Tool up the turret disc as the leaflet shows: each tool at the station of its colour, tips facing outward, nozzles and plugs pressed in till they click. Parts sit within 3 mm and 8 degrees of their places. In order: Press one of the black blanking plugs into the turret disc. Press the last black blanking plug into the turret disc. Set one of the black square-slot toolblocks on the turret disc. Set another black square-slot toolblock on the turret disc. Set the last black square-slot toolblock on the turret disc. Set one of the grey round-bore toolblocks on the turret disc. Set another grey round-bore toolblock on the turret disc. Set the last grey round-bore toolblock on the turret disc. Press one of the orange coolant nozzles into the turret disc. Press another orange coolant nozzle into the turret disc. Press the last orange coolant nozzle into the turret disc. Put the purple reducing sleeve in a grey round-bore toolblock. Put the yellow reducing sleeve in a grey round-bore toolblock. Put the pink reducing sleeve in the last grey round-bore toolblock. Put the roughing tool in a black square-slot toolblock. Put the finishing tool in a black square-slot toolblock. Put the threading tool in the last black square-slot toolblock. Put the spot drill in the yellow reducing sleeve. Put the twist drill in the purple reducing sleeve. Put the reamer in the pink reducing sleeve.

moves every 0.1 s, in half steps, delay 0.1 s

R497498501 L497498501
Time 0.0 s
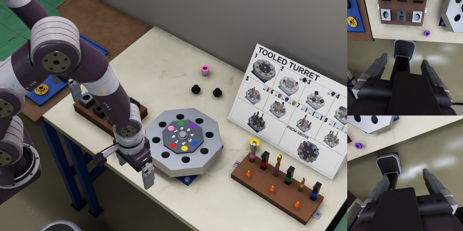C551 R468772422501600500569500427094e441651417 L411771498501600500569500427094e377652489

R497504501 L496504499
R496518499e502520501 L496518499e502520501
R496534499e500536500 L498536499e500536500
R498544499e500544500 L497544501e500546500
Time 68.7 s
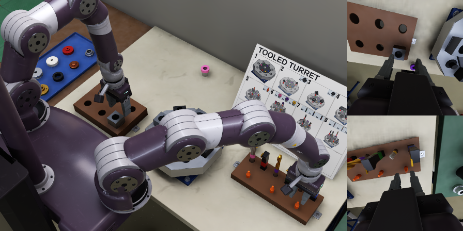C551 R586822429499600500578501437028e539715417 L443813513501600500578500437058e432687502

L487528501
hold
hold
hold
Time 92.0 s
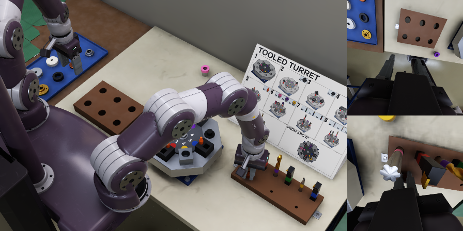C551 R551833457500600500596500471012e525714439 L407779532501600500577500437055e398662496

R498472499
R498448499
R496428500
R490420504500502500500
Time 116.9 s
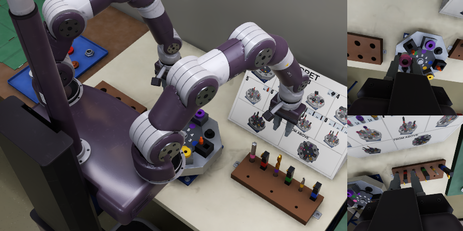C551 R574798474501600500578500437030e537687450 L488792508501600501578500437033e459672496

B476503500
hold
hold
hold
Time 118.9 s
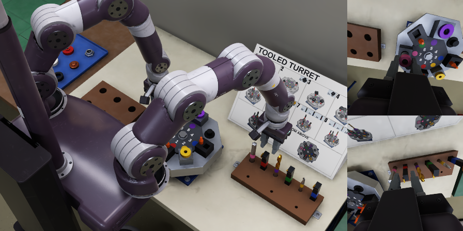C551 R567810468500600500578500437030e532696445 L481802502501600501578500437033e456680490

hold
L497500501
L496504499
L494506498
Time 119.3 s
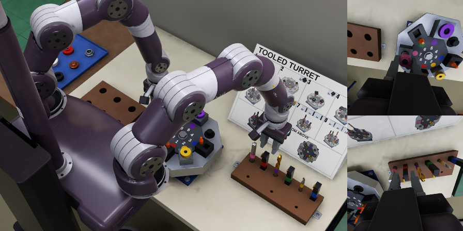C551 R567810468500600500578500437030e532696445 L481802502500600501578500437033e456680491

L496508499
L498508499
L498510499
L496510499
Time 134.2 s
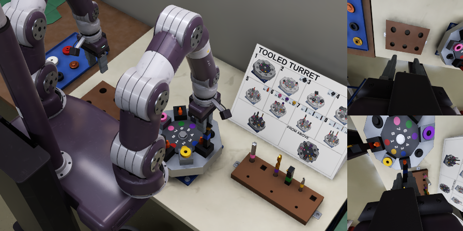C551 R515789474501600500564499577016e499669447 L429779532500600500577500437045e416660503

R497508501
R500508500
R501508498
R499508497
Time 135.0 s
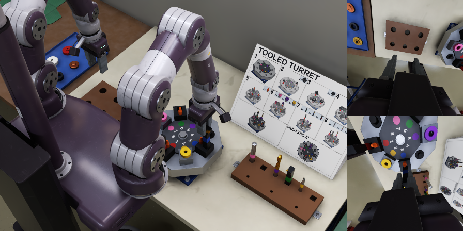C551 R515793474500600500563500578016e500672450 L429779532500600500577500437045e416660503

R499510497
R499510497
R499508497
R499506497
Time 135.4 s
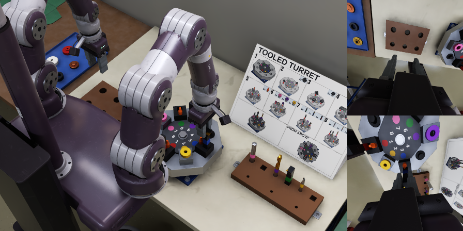C551 R515796474500600500563499578016e501674451 L429779532500600500577500437045e416660503

R499508497
R499508497
hold
hold
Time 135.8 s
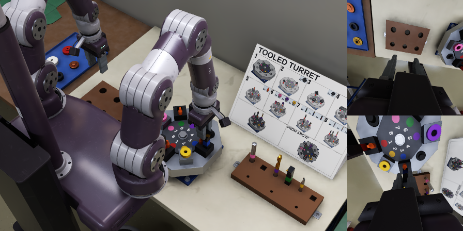C551 R515798474501600500563499578016e502676452 L429779532500600500577500437045e416660503

R501498498
hold
hold
R499498497
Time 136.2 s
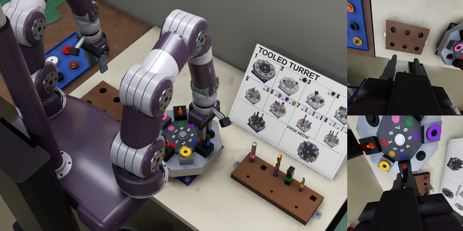C551 R515798474500600500563500578016e502676452 L429779532500600500577500437045e416660503

hold
hold
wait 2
R499498497500500500511
R499500497
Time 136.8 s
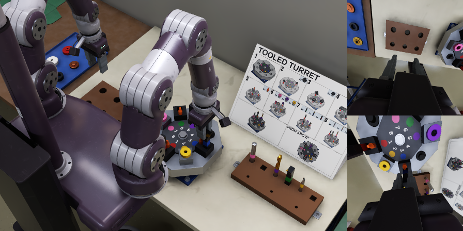C551 R515798474500600500563499578016e502676452 L429779532500600500577500437045e416660503

hold
R498500499
hold
R501478498
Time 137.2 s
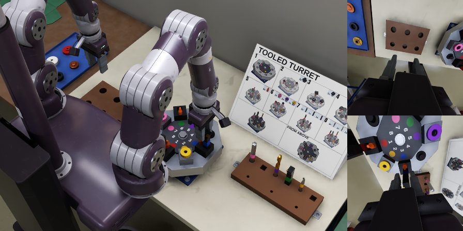C551 R515798474500600500563499578027e502676452 L429779532500600500577500437045e416660503

R501452498
R499440497
R499440497500502500503
R516460491500512500500
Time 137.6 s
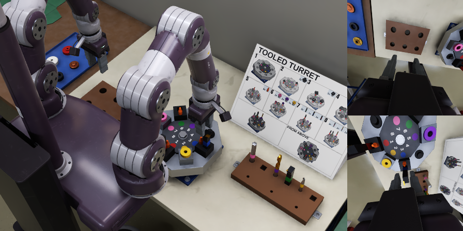C551 R515790474501600501563499578027e499670448 L429779532500600500577500437045e416660503

R540482486499526502500
R573496478499548502500
R603498468498568499500
R621502460498578499500
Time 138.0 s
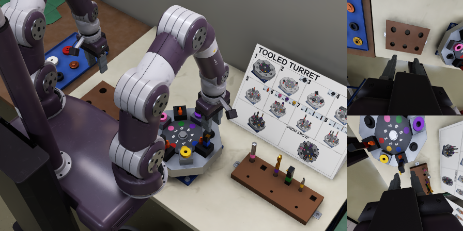C551 R524785471500600501577499564030e503667443 L428779532500600500577500437045e416660503

R627504458501582498500
R627510458499584497500
R626520460499584497500
R623536461499582497500
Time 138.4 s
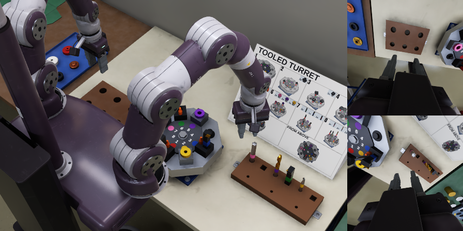C551 R551786463499600501600500508030e518673438 L429779532500600500577500437045e416660503

R618548463499578497500
R607566465499570497500
R587580470499558497500
R555574481500538496500
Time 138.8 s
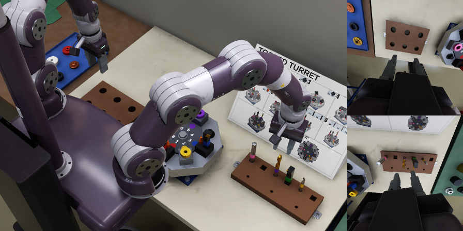C551 R576797455499600500588501452030e534688435 L429779532500600500577500437045e416660503

R528560490500520496500
R508534497
R498512499
hold
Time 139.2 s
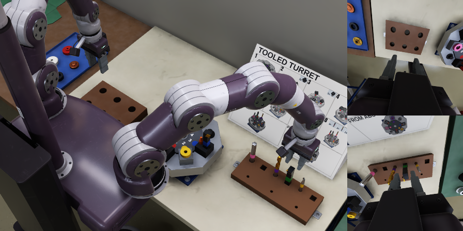C551 R584810452500600500577500437030e541701434 L429779532500600500577500437045e416660503

hold
hold
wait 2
R497498501
hold
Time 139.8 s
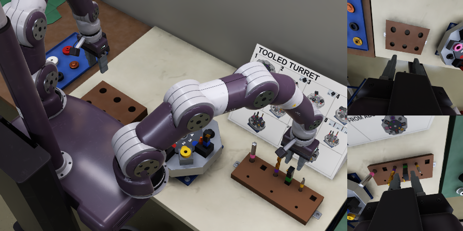C551 R584810453501600500578500437030e541701434 L429779532500600500577500437045e416660503

hold
hold
R498520499
R498542499
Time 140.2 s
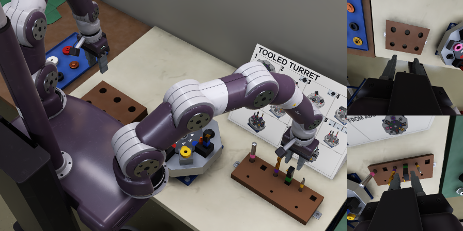C551 R584810453501600500578500437030e541701434 L429779532500600500577500437045e416660503

R501542498
R499528497
R496516499
R498506499500500500477
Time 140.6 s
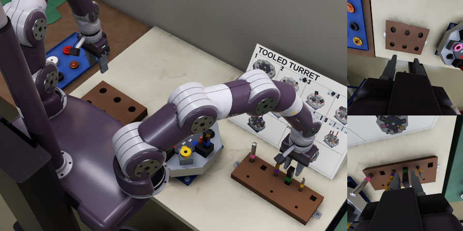C551 R584819453500600500578500437030e542708435 L429779532500600500577500437045e416660503

R498500499
hold
hold
R498494499
R498472499
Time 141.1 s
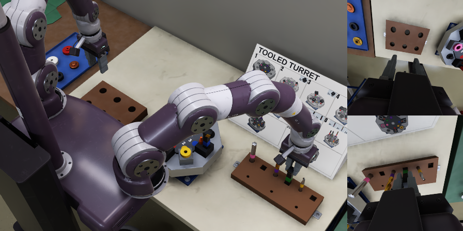C551 R584819453500600500578500437016e542709435 L429779532500600500577500437045e416660503

R498446499
R498424499
R497414503
R496416522500508500500
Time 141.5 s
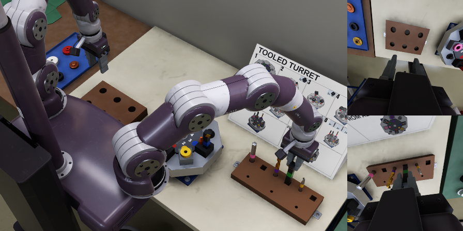C551 R584810453500600500578500437016e541701434 L429779532500600500577500437045e416660503

R490428546500520500500
R482440579500538500500
R474450608500552500500
R463464621500560500500
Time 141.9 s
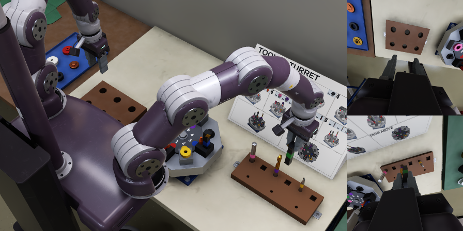C551 R582794462501600500567500425016e535691438 L429779532500600500578500437045e416660503

R453472623500566500500
R440482618503572499500
R428490611503578499500
R414494602503582499500
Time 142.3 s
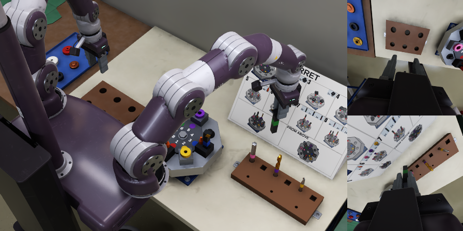C551 R573789488501600499524499403016e528692452 L429779532500600500577500437045e416660503

R404496591500584500500
R389496574500586500500
R380496558502584501500
R372496540502582501500
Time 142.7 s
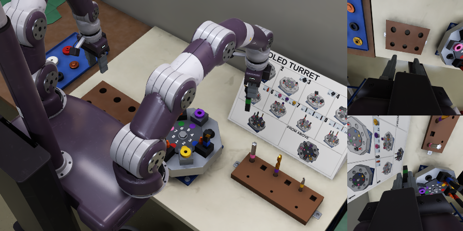C551 R552789509501600499462500408016e517692463 L429779532500600500577500437045e416660503

R368496523502580501500
R366498507500576500500
R365498494500572500500
R370498485500564500500
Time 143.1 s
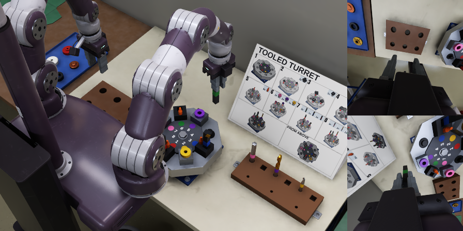C551 R524789515501600500417501445016e501686467 L428779532500600500577500437045e416660503

R381498479501556503500
R408498476501544503500
R438498482499530502500
R470498490499514502500
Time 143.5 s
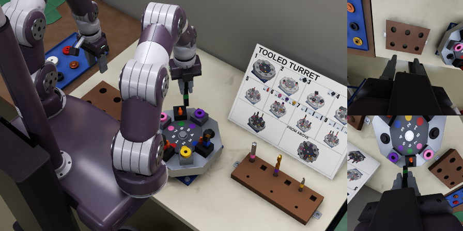C551 R500789512501600501401501484016e488680466 L428779532500600500577500437045e416660503

R491498494
hold
hold
hold
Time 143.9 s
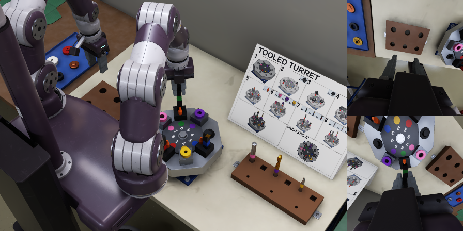C551 R496789511500600500401500490016e486679466 L429780532500600500577500437045e416660503

hold
hold
R500496496
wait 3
R500500496
R500504494
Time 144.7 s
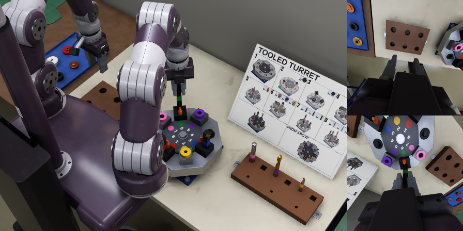C551 R496789510500600500401500490016e486679465 L428779532500600500577500437045e416660503

R500506494
R500508494
R501508496
R501508498
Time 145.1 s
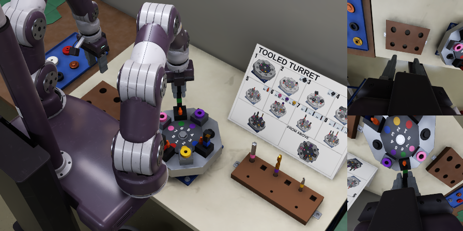C551 R496791510500600500401500490016e486680466 L428779532500600500577500437045e416660503

R499508497
R499508497
R501508498
R501508496
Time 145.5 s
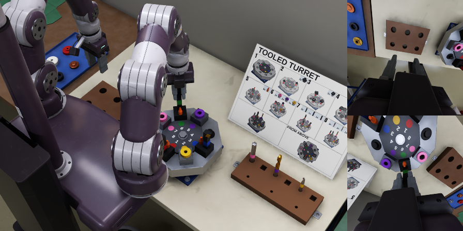C551 R496793510500600500401500490016e486682467 L428779532500600500577500437045e416660503

R500508496
R499508497
R499508497
R501508498
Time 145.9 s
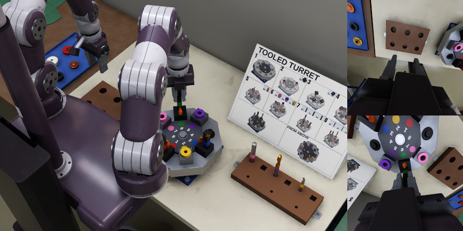C551 R496796510500600500401500490016e487683468 L428779532500600500577500437045e416660503

R501508496
R500508496
R499506497
hold
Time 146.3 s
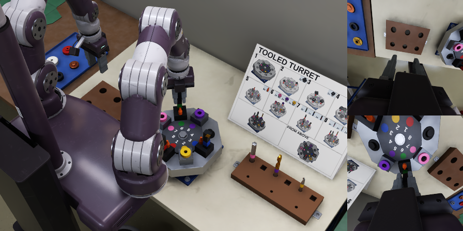C551 R496798510500600500401501490016e487685469 L428779532500600500577500437045e416660503

hold
R501498498
hold
hold
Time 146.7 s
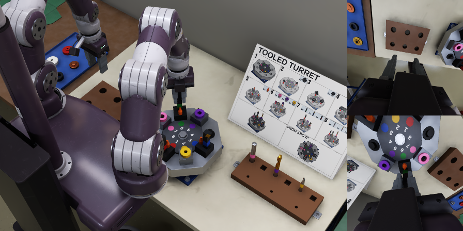C551 R496798510500600500401500490016e487685469 L429780532500600500577500437045e416660503

hold
hold
hold
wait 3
R499500497500500500511
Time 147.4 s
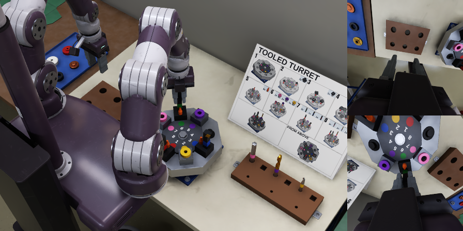C551 R496798510500600500401500490016e487685469 L428779532500600500577500437045e416660503

R500498496
R500476496
R501452498
R499438497
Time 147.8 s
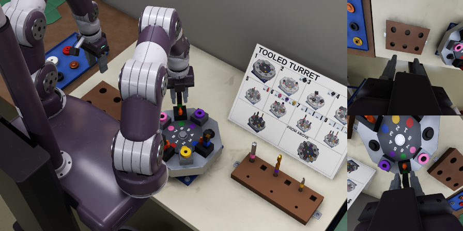C551 R496796510500600500401500490027e487684468 L429780532500600500577500437045e416660503

R502438494500500500497
R519456484500492500500
R542474469500482500500
R569488450500468500500
